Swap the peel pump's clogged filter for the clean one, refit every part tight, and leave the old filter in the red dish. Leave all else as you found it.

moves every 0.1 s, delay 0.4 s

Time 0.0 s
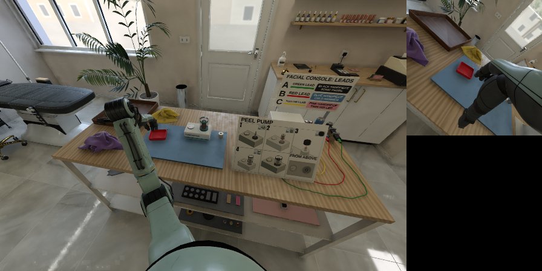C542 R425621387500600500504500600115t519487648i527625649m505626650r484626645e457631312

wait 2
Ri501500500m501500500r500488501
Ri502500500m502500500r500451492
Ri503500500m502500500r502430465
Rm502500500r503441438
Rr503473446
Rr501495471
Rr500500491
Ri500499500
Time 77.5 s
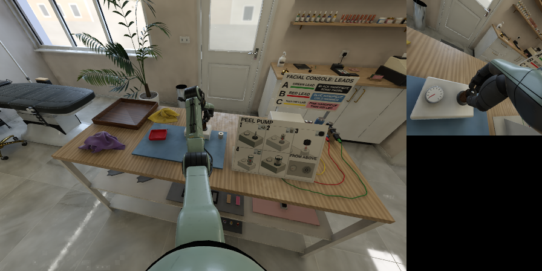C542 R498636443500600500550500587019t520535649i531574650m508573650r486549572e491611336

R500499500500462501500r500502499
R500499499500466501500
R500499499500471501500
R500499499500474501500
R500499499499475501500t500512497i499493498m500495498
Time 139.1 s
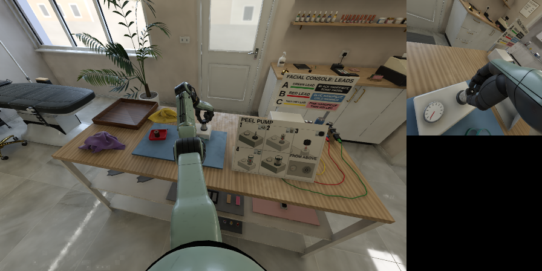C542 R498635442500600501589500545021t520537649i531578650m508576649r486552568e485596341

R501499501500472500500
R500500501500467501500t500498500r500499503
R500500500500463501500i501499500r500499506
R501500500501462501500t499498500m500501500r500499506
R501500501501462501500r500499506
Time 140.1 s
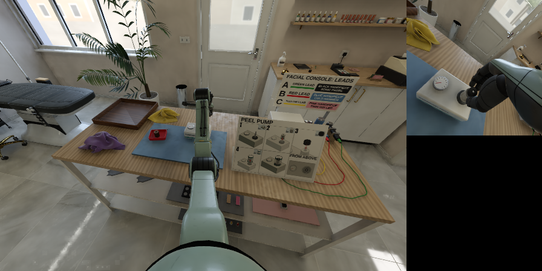C542 R498636442501600500505500600029t520532648i531581650m508581649r486550576e501615334

R500499500500474502500
R500499500500476501500t500501500i500498500m500499500
R500499500500483501500t500504500i500495500m500496500
R500499500499492501500i500494500
R500499500499497500500t500504500i500494500m500496500
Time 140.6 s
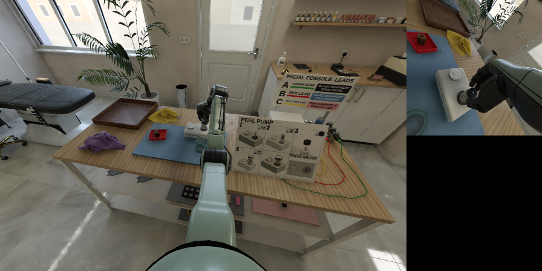C542 R498636442501600500449500586030t519532648i531581650m508581649r487548579e509606338

R500500500500499500500t500499500i500494500m500495500
Rt500501500i499498500m500499500
Rt500508498i499496498m500498499r500500498
R501500499500501500500t501515496i499495497m499496497r500500496
R500500499500509500500t501516495i499493497m499494497
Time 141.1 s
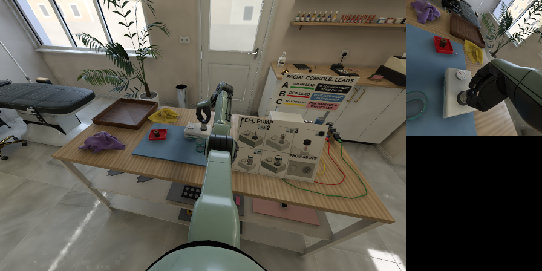C542 R498635443500600500428500569023t520535649i531575650m508577650r487548579e512594342

R500500500500517500500t501514496i499492498r500500496
R500499500500521500500m500494498r500500497
R500499500500522500500t502513497r500500497
R500500501500525500500r500501497
R500500500500531499500
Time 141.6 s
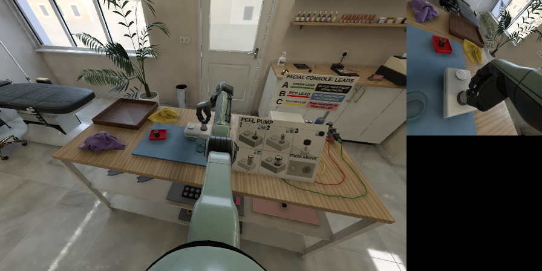C542 R498636442500600500432500573019t519537648i531575650m508576649r487548576e512598340

R500500500500536499500t502514496r500501497
R500500500500538499500
R500500500499539499500i498492497r500501497
R500500500499539500500
R500500500500538499500
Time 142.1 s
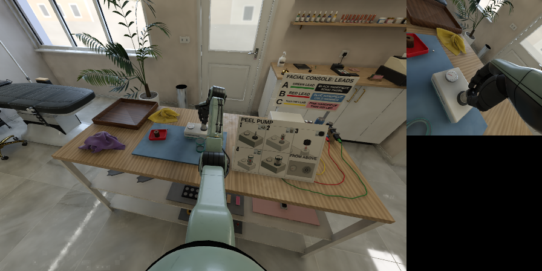C542 R498636443500600500480500598019t519537648i532574650m508576649r486549571e503614335

R500500500500537499500r500502499
R501500500499534499500
R501500500499529499500
R501500500500526499500
R501499499500525499500t502511497i499494498m500496499
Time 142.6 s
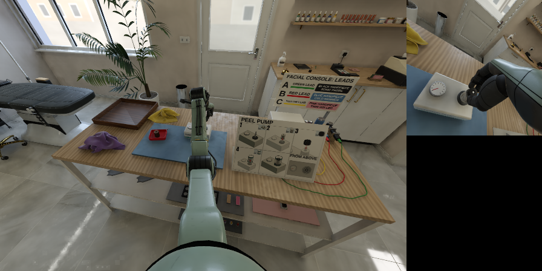C542 R498636443499600500551500586019t519537648i531574650m508576649r486550568e492612336

R501499499500518499500t500504499i499498500m500499500
R501500499500509500500t499500500i500501500m500501500
R501500499500501500500t499500500
R501500499500496500500t500499500i500501500m500501500
R500500500500488500500m500502500
